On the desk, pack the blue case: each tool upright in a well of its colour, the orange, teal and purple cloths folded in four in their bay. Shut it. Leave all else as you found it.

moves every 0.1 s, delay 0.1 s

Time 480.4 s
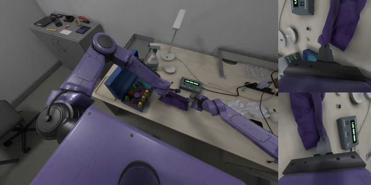C563 R592661318490581558537449578002e630586215 L551660336534585540462551423003e465566335 E525562

R492521480516500493500 L490522481515500492500
R493519483514500494500 L491520483513500493500
R494515486511500495500 L492516487511500494500
R496510491507500497500 L494511492
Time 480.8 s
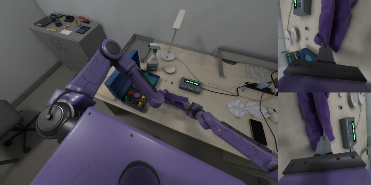C563 R589668312496570571532433567002e629592208 L548667330541574553467566433003e470571333 E525562

R498505495505500498500 L496506495505499498500
hold
R501501498
hold
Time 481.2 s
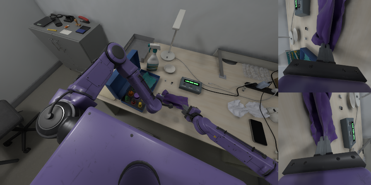C563 R588670309498565576530428563002e628595205 L547669327544569558470572437003e474574332 E525562

hold
hold
L498501501
L498502501
L498504501
